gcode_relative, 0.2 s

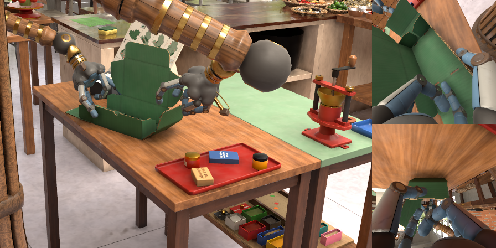R 564 -92 125, -9 69 -72, -77 41 49, 76, tips 0 -36 175, -26 0 113, 0 59 178, -60 0 179. L 549 218 50, 15 -72 -68, -98 -18 -2, 146, tips 0 87 183, -26 0 114, -1 -79 182, -42 -1 177. Base. Camera -630 -1225 724, 69 63 -37, 68 -73 4

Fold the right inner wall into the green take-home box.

T1 G91 G1 X0.0 Y0.0 Z0.0 A0.0 B0.0 C0.0 S80.6
T1 M100 (thumb) 0.0 -6.1 3.0
T2 G91 G1 X0.0 Y0.0 Z0.0 A0.0 B0.0 C0.0 S131.1
